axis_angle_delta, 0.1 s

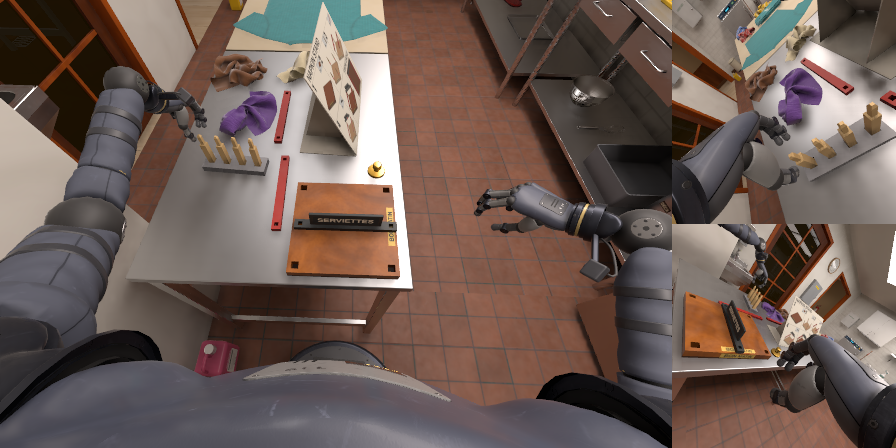R 449 -298 173, 25 33 -91, 55 73 42, 34, tips 15 22 125, 24 71 126, 6 72 125, -10 40 66, -21 39 60. L 693 451 143, -1 0 -100, -100 2 1, 42, tips 15 -18 124, 24 -75 125, 7 -75 125, -10 -40 66, -21 -39 60. Base. Head 5 60. Camera 117 6 675, 50 4 -87, 9 -100 0

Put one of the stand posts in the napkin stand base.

right position: 0.0 0.0 0.0; thumb: 0.0 0.0 0.0; index: 0.0 0.1 0.0; ring: 0.0 0.0 -0.1; little: 0.0 0.0 0.0
left position: 0.1 0.0 -2.1; rotation: -0.57 -0.81 0.07 0.6; gripper: 3.5; thumb: 0.0 -0.7 -0.1; index: -0.1 0.4 -0.1; middle: 0.0 0.4 -0.1; ring: 0.0 0.0 -0.1; little: 0.0 0.0 -0.1
base: 0.0 0.0 0.0
head: 0.1 0.0
